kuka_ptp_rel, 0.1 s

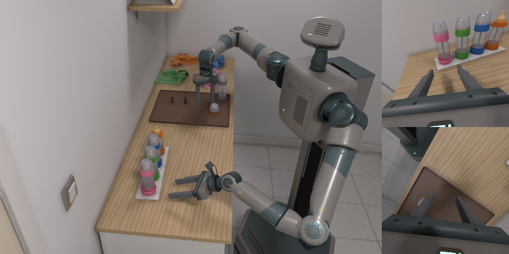R joints 82 95 -83 135 -90 89 132, 347 -476 140, 0 0 -100, 100 -1 0, 70. L joints 37 32 -55 110 21 -43 31, 689 28 58, 71 -56 -43, -62 -79 0, 76. Torso joints 738. Base. Camera 1009 1047 1111, -29 -77 -57, -94 35 1

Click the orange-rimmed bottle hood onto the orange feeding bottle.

R: PTP_REL {A1 0.44, A2 3.88, A3 -2.59, A4 -0.01, A5 -1.15, A6 -1.72, A7 -3.83}
